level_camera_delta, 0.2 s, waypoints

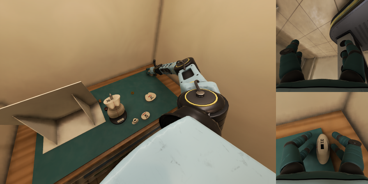R 128 587 768, -24 62 75, 96 4 27, 49, tips 19 -33 131, 19 33 131, -19 33 131, -19 -33 131. L -109 973 -375, 39 90 -21, 8 19 98, 112, tips 19 66 131, 19 -66 131, -19 -66 131, -19 66 131. Base. Head -46 50. Camera 1478, 0 77 64, 100 0 0

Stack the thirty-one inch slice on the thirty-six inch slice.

R505503500498499510501t500500500i500500500m500501500r500500500 L500500500500500500500 B500500500
